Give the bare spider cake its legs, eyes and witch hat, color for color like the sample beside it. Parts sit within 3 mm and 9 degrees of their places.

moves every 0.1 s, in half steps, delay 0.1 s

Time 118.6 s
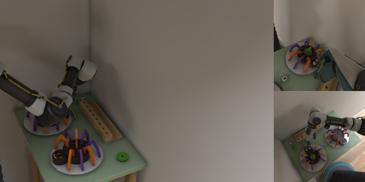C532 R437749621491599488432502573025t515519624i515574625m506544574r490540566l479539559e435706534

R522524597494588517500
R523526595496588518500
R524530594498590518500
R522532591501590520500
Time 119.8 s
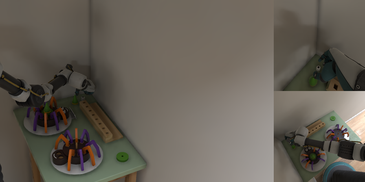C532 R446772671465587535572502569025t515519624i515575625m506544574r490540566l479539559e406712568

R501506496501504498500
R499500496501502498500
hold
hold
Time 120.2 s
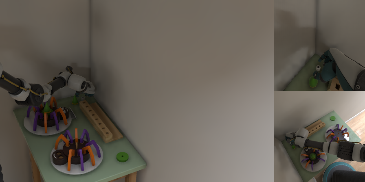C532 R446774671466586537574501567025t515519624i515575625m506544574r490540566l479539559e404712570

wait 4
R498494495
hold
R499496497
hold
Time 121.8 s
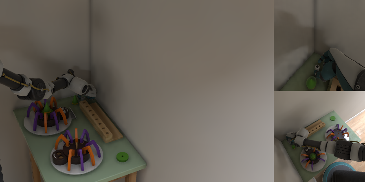C532 R448780672466587537574501567017t515524624i516568625m506544574r490540566l479539559e405707575

Rm500500499r500500499l500500499
Rt500501500m500500501r500499500l500500501
Rt500501500m501500500r500500499l500500499
hold
Rt500509500i500496500r500500501l500500501
R497498497r500500501l500500501
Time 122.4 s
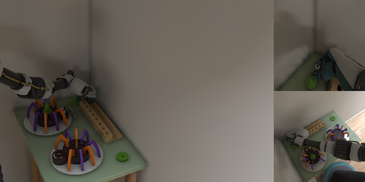C532 R448780672466587537574500567015t515525624i516567625m507543574r490540565l479539559e405707576

Rt500504500i500495500
Rt500503500i500495500m499500501
Ri500497499m499500500
Rt501507498i501494498m500500498r500500498l500500498
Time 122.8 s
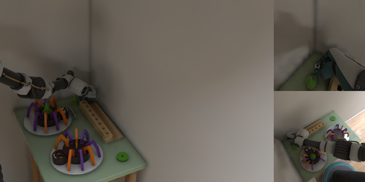C532 R448781672466587537574500567006t515532624i516563626m507543574r490540566l479539560e405707576

R497490497t501508498i501493498m500500497r500500497l501500497
R498480495t501509498i501493498m500500497
R497468486501504498500t500508498i501492498m500500497r500500497l501501497
R496458471501510498500m500500497r500500497
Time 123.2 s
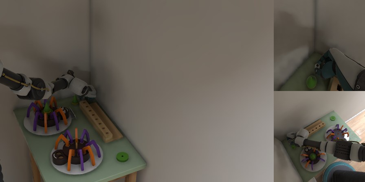C532 R448779672466587537574501567004t516533624i516562625m506544572r490540563l479539557e405708574

R492454452500516500500m500500497l500500498
R490452435500522500500m500500497r500500497l500500498
R488452421502528501500
R486452403502534501500m500500497r500501497l500501498
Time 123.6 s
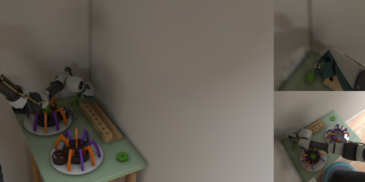C532 R447772663471587540580500560004t515533624i516562625m506544568r490540560l479540554e404719559

R482450385500540500500
R479452369500546500500m500500497l500501498
R479454365500548500500r499501498
R479458363500550500500
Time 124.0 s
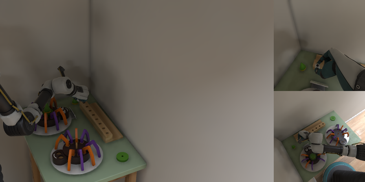C532 R445761639484587547595500532004t515533624i516562625m506544564r491541557l478541552e400727529

R481460364500550500500m500501499r499501499l500501499
R479464363500550500500
R479468363500550500500m500501499r500502499
R479472363498552499500
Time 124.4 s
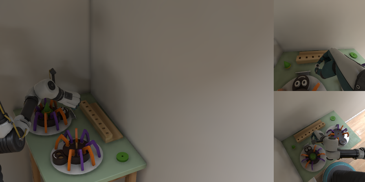C532 R442754615499586550600499503005t515533624i516562625m507545563r490542556l478542551e397727513

R479476363498552499500
R479482363498550499500
R479486363497550501500
R481496364497552501500
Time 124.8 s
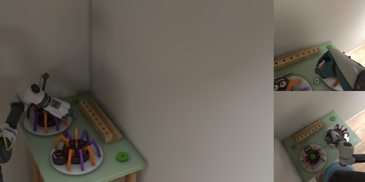C532 R439749583519586547593499464005t515533624i516562625m507545563r490543555l478542551e388723491

R479506363498552499500
R482532379498546499500
R485562405498536499500
R490578439497526501500
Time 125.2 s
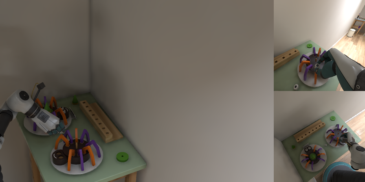C532 R436752557533586538577499436005t515533624i516562625m507545563r490543555l478542551e381716477

R494574470
R496554492
R497534501
R497514503500500500500
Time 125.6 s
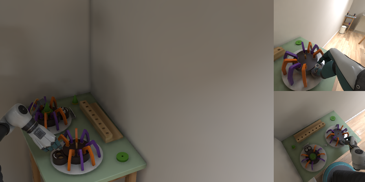C532 R436766551536587535571499430005t515533624i516562625m507545563r490543555l478542551e378716477

hold
hold
hold
hold
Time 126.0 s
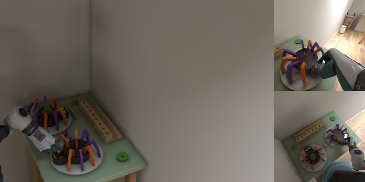C532 R436767551536587535571499430005t515533624i516562625m507545563r490543555l478542551e378716477

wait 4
R499498502
hold
hold
hold
Rt502508498
hold
R498498506
hold
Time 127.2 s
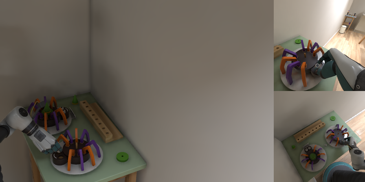C532 R436767551536587535571499430005t516533624i516562625m507545563r490543555l478542551e378716477

R498498506
hold
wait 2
R495502502
R493506502
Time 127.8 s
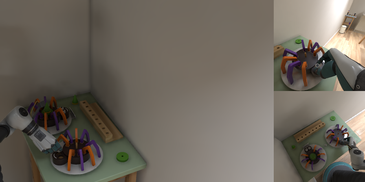C532 R436767552536587535571499430005t516533624i516562625m507545563r490543555l478542551e378716477

R495512502
R497514501
R499516502
R499514502
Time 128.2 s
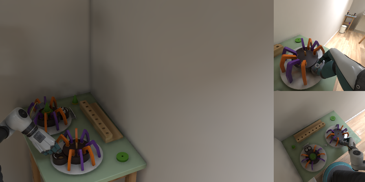C532 R435770552536587535571499430005t516533624i516562625m507545563r490543555l478542551e377717478

hold
Rt500508498
hold
hold
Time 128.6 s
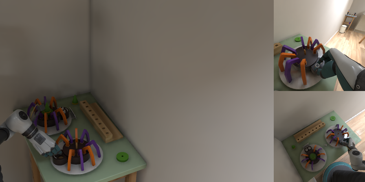C532 R435772551536587535571499430005t516534624i516562625m507545563r490543555l478542551e377717478

hold
Rt499504499i500496499
Rt501500500i500499500
Rt500498500i500502500
R499494504t500495500i500504500
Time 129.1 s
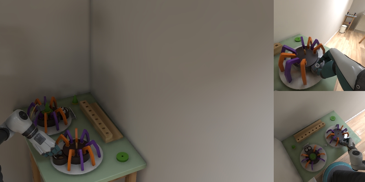C532 R435772551536587535571499430006t517533624i515563626m507545563r490543555l478542551e377717478

R498478506500498500500t499488500i500511500m500500502r500499502l500499501
R498456510497492501500t499487500i500511500m500497504r500496504l501497503
R500432523492474505500t499491500i500507500m500498507r500499505l500499504
R502416541488454510500m500499507r500499503l500499503
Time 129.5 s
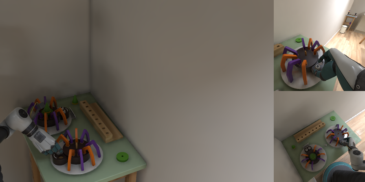C532 R435766553534587535574499432022t516521625i515573626m507543566r490541558l478540553e379716477

R502420558481436512500m500500506r500500506l501499505
R503440569477424511500m500501505
R500460577473418509500r500500504l501500504
R499476578472418507500r500500502l500500502
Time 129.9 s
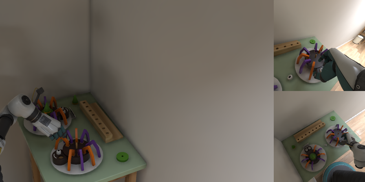C532 R435753564511594533596499472025t515519624i515574626m507543573r490540564l479539558e397712476

R497492578472418501500
R497506578472418496500
R494524575472422494500
R494540570476426491500
